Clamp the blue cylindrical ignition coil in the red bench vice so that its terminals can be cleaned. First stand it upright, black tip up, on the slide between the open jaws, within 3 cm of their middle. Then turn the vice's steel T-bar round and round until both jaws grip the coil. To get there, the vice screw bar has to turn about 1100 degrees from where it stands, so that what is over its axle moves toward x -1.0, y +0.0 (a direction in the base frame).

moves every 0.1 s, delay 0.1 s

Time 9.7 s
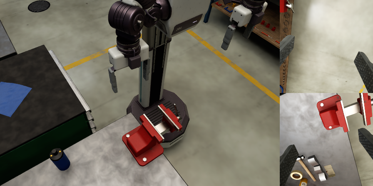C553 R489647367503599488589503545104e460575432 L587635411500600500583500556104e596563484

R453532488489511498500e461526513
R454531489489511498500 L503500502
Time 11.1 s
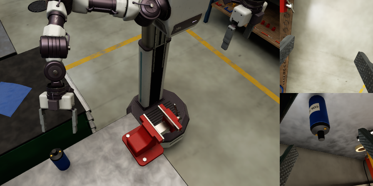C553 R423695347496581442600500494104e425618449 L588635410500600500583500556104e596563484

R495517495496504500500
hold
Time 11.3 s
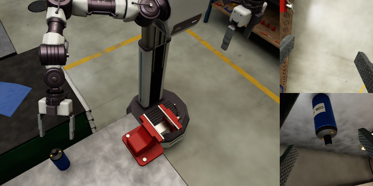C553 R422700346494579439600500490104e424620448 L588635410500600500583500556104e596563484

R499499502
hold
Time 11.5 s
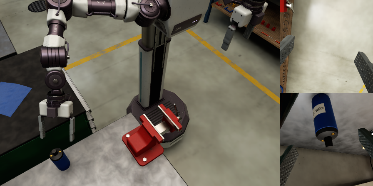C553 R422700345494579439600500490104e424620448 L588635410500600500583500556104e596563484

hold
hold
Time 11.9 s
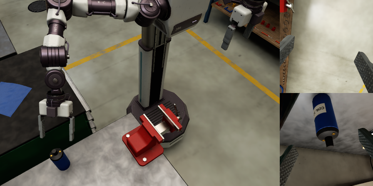C553 R422700346494579439600500490104e424620448 L588635410500600500583500556104e596563484

R501498502
hold
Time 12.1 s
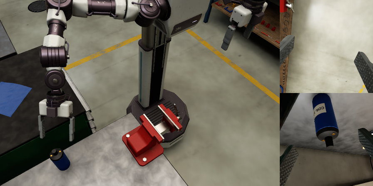C553 R422700346494579439600500490104e424620448 L588635410500600500583500556104e596563484

R500498502
hold
hold
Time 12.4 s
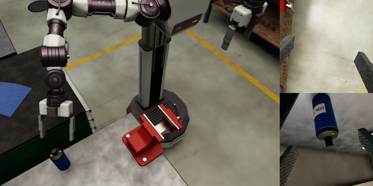C553 R422700346494579439600500490104e424620448 L588635410500600500583500556104e596563484

R500509494500500500494
R499520485500500500487
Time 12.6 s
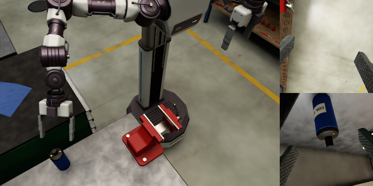C553 R422700346494579439600500490104e424620448 L588635410500600500583500556104e596563484

R499529477
R498531475499500500486
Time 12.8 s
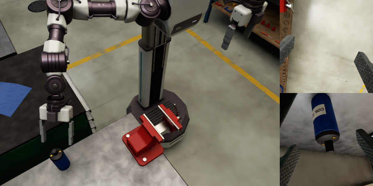C553 R421705341494579439600500490092e425623444 L588635411500600500583500556104e596563484

R498528478
R498521484499501501486
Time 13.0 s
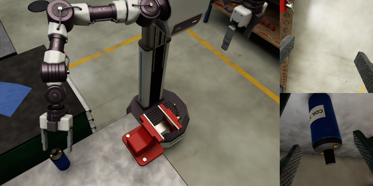C553 R421712336494579439600500490083e426627438 L588635410500600500583500556104e596563484

R499516488500501501500
R499513491
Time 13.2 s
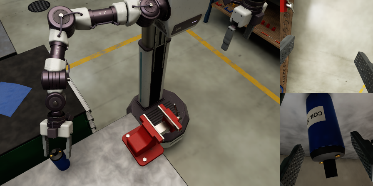C553 R421717332494579439599500490072e428631432 L588635410500600500583500556104e596563484

R499507495
R500502499
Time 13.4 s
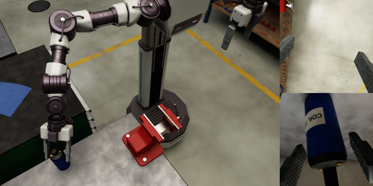C553 R420719330494579439599500490072e428632431 L588635411500600500583500556104e596562484

hold
R501498502499500500460
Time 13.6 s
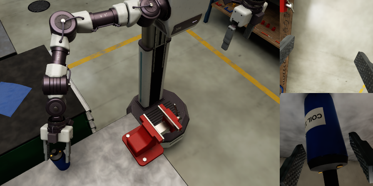C553 R420720330493579439599500490072e429632430 L588635410500600500583500556104e596563484

R500498502499500500460
R500498501500500500460
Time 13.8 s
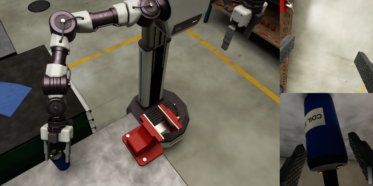C553 R420719330493579439599500490067e429632430 L588635410500600500583500556104e596563484

R500499501500500500460
R501499501500500500460
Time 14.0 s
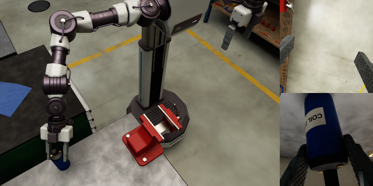C553 R420719330493579439599500490054e429632430 L588635411500600500583500556104e596563484

R501499501500500500490
R501499501500500500490
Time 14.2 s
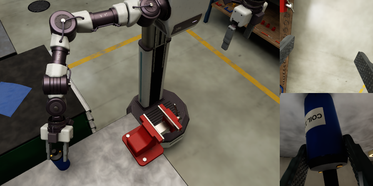C553 R420719330493579439599500490053e429632430 L588635410500600500583500556104e596563484

R501499501500500500490
hold
hold
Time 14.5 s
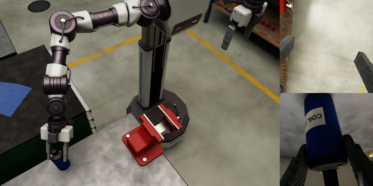C553 R420719330493579439599501490053e429632430 L588635410500600500583500556104e596563484

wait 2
R504487502500498499500 L496510500499498505460
R508474504500497499500 L492521497497496511460
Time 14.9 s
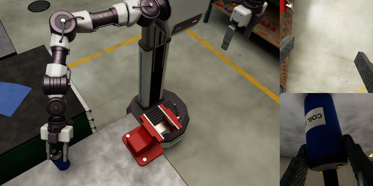C553 R421719330494579439600500491053e429632430 L587636410498600500582502557104e598563484

R512456505499495500500 L490529496496494516460
R517445507499494500500 L490530497496493517460
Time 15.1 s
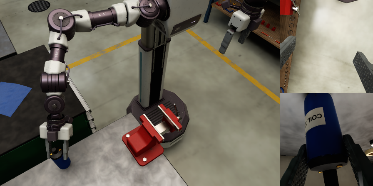C553 R422714330496579439600500492053e428631431 L585641409491600498580509559095e603564483

R522441509499492500500 L489532497496493518460
R527445511499490500500 L487532496496493518460
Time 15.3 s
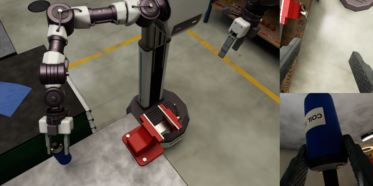C553 R427700332499579439600500499053e427626437 L582649407476597494574522564073e618568480

R534453512499488500500 L486532495496493518460
R540459513499487500500 L486531494496493518460
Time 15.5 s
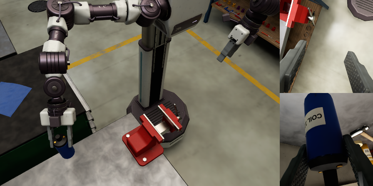C553 R434691335504579439600500507053e426622439 L580656406464593490567533566055e627574477

R548466516499485500500 L487531493495493518460
R553474519499484499500 L489530494495493518460
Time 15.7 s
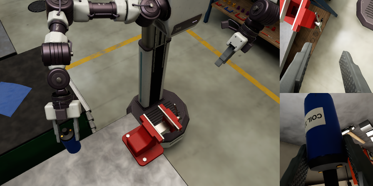C553 R440686337508579440599500515053e426621441 L577661405456589487561540568041e632577476

R556482520499484499500 L489530495495493518463
R556489521499484499500 L489530495496493519500
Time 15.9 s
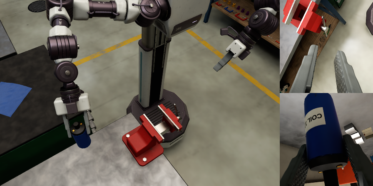C553 R454682341517579442596500528053e426619443 L574669403444581481550551570019e644589473

R557493521499484500500 L489530494496493518500
R557496521499484500500 L489530493496493518500
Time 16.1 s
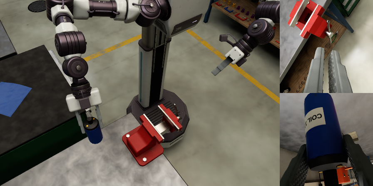C553 R463681344522579443593500536053e426619443 L573673402437574477542557571005e647593472

R557497521500483499500 L489529493496493518500
R557498522500483499500 L490529494495493518500
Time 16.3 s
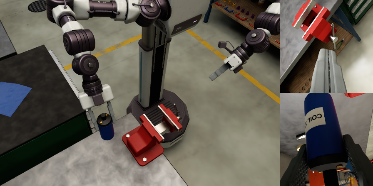C553 R474681348528579446589501546053e426619442 L570680400430565472531563571000e653603470

R558497523499483499500e504511483 L490529494495493518500
R558497523499484499500 L490529494496492518500
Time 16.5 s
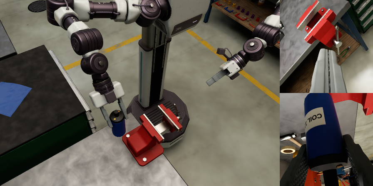C553 R486682352534579450582500557053e427620440 L568686398424555467519569570000e657614469

R557497523500484499500 L491529494496492518500
R556498522500484500500 L492528494496493518500
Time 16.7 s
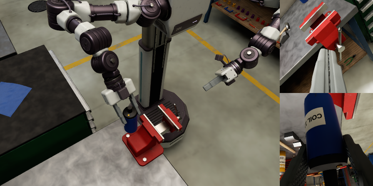C553 R498681357540579454576500566053e427623437 L566692396419545461506572569000e660627468

R556498522500484500500 L492529494495493518500e500563500
R554498521499484499500 L492528494495493518500e495563502
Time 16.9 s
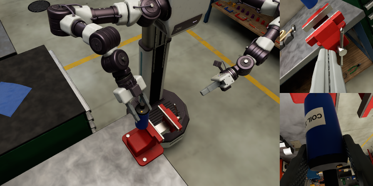C553 R512682362546579460566500576053e431627427 L564699394416530455491574566000e662646468

R546498519499486499500 L492529494496493517500e490565504
R535497516500490499500 L493526494496493517500
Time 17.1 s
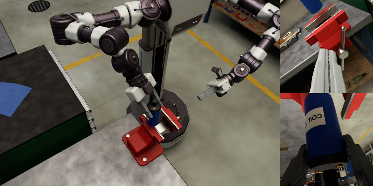C553 R520682365549579464559500581053e432630424 L563704393415521451481574564000e661653468

R520497511500494499500 L493525496496493516500
L495520497497494514500
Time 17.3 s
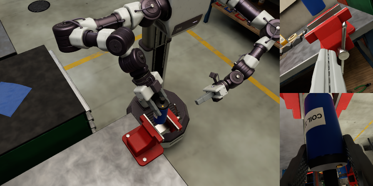C553 R527682368552579468553500585053e436634417 L561711391416507446467572561000e657672471

L497512499498496508500
hold
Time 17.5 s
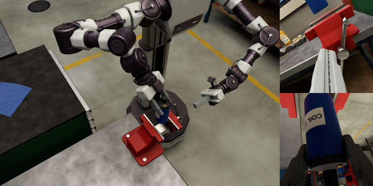C553 R527682368552579468553500585053e436634417 L560714391418501443460571559000e654679472

hold
hold
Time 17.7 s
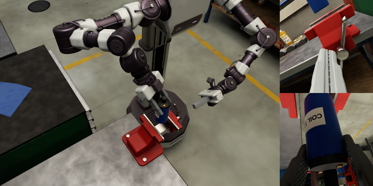C553 R527682368552579468553500585053e436634417 L560714391418500443460571558000e654679472

hold
hold
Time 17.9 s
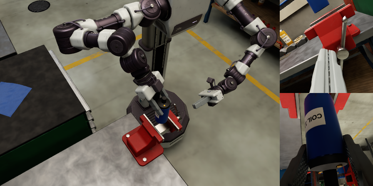C553 R527682368552579468553500585053e436634417 L560714390418500443460571558000e654679472

hold
R500496503 L500498503
L500498504
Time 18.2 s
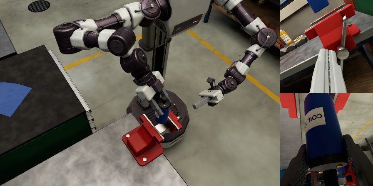C553 R527682368552579468553500585053e436634417 L560714390418500443460571558000e654679472

hold
hold
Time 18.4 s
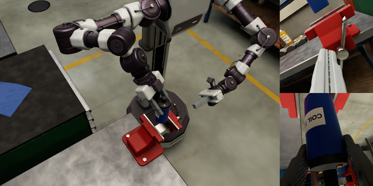C553 R527682368552579468553500585053e436634417 L560714391418500443460571558000e654679473

hold
R500507502
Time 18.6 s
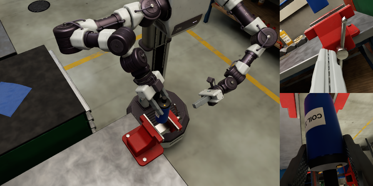C553 R527682368552579468553500585053e436634417 L560714391418500443460571558000e654679473

R500517502
R500525503
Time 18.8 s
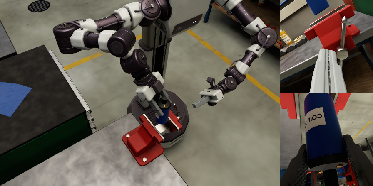C553 R527685368552579468553500585053e436634417 L560714391418500443460571558000e654679473

R500526503
R500528503
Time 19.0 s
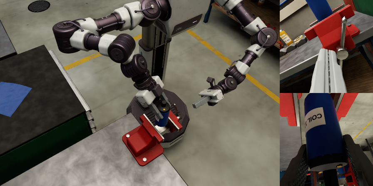C553 R527692368553579468553500585053e435634418 L560714391418500443460571558000e654679473

R499526502
R499520502
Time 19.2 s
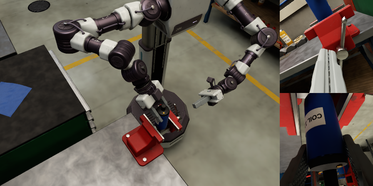C553 R527698368553579468553500585053e435634418 L560714391418500443460571558000e654679473

R499513503
R499509503
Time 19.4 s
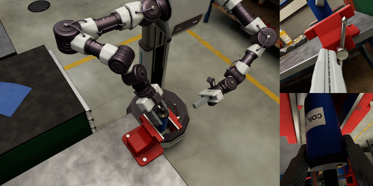C553 R527701368553579468553500585053e435634418 L560714391418500443460571558000e654679473

R499506503
R500502502
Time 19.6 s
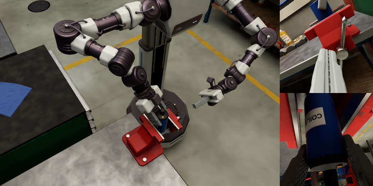C553 R527703368552579468553500585053e435634418 L560714391418500443460571558000e654679473

R500499502
hold
hold
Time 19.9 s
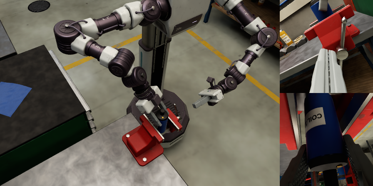C553 R527704368552579467553500585053e435635418 L560714391418500443460571558000e654679473

R500500501500500500528
hold
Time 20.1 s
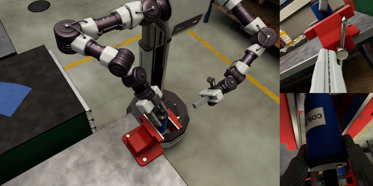C553 R527704368552579467553500585053e435635418 L560714391418500443460571558000e654679473

hold
hold
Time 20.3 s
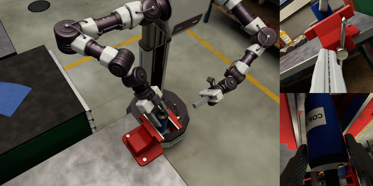C553 R527704368552579467553500585063e435635418 L560714391418500443460571558000e654679473

hold
hold
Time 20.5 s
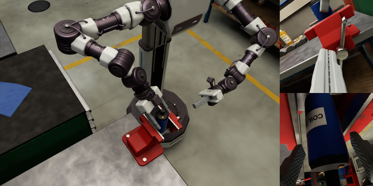C553 R527704368552579467553500585081e435635418 L560714391418500443460571558000e654679473

hold
hold
R497494504500500500504 L497499499
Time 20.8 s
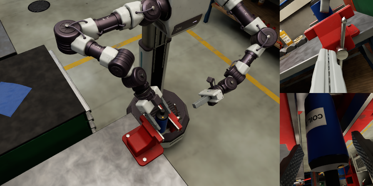C553 R527704368552579467553500585081e435635418 L560714391418500443460571558000e654679473

R491485508 L490499494
R482474513500500500509 L482499489
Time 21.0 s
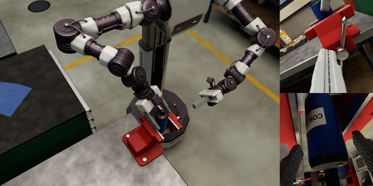C553 R526703368552579467553500585085e435634418 L559714390418500443460571558000e654679472

R474465518 L476499485
R467465522500500500508e484468544 L474499485
